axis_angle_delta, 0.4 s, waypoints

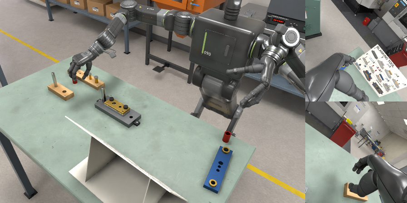R 505 -484 151, 29 -17 -94, 93 -18 32, 35, tips 15 22 124, 24 71 126, 6 72 126, -10 41 64, -21 39 58. L 404 214 370, 57 -68 -47, -55 -73 40, 96, tips 15 12 123, 21 -106 124, 4 -106 125, -13 -107 122, -28 -104 102. Base. Camera 1087 369 816, -63 -45 -63, -61 79 5

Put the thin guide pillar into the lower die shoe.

right position: 2.9 -15.0 0.4; rotation: 0.39 0.30 -0.87 25.5; gripper: 3.4; thumb: 0.0 -0.1 0.0; index: 0.0 -0.1 0.0; ring: 0.0 0.0 0.2; little: 0.0 0.0 0.0
left position: 0.0 0.0 0.0
base: 0.0 0.0 0.0
